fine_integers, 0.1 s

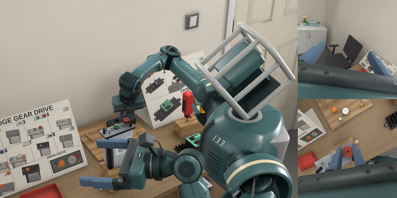R 374 -332 290, 7 -34 -94, -99 -17 -1, 26. L 474 295 598, 95 -30 -11, -30 -95 7, 110. Base. Camera 430 1009 1184, -9 -85 -52, -99 11 0
37407,-33197,29028,22086,-18694,4075,2620,47361,29462,59758,21581,-2650,19072,11000,0,0,0

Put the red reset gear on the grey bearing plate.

37401,-33195,28507,22089,-18691,4078,1257,47358,29468,59772,21578,-2646,19076,11000,-13,-25,2
